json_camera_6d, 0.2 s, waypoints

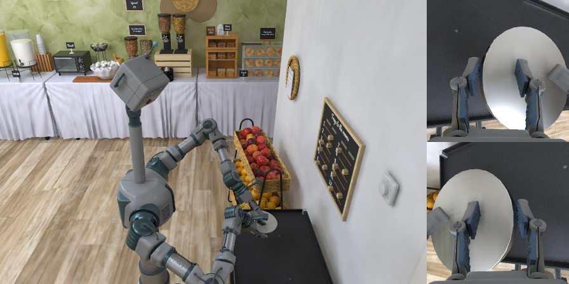R 230 405 1553, 65 46 60, -2 80 -59, 48. L 230 344 1662, 65 75 10, 2 11 -99, 48. Base. Camera 1384, 0 -87 -50
{"right": {"position": [0.230, 0.405, 1.553], "rotation": [0.756, -0.379, -0.534, -0.016, 0.805, -0.593], "gripper": 0.048}, "left": {"position": [0.230, 0.344, 1.662], "rotation": [0.761, -0.646, -0.063, 0.016, 0.115, -0.993], "gripper": 0.048}, "base": [0.000, 0.000, 0.000]}

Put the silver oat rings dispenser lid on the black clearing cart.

{"right": {"position": [0.254, 0.432, 1.578], "rotation": [0.756, -0.383, -0.530, -0.018, 0.799, -0.602], "gripper": 0.043}, "left": {"position": [0.255, 0.376, 1.672], "rotation": [0.755, -0.653, -0.061, 0.012, 0.108, -0.994], "gripper": 0.043}, "base": [0.000, -0.001, 0.000]}
